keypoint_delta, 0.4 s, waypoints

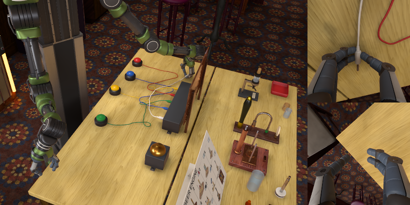R -400 1154 842, 0 100 0, 78 0 63, 40, tips 0 -29 145, 12 28 147, -12 28 147. L 315 1255 1761, 0 100 0, -64 0 77, 8, tips 0 11 142, 12 -14 145, -12 -14 145. Base. Camera 1277, 4 65 76, 100 -7 0

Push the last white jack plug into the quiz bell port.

R500500500496500497503500503t500500500i500500500m500500500 L475439466505501495494501506t500474485i500524489m500522489 B500500500
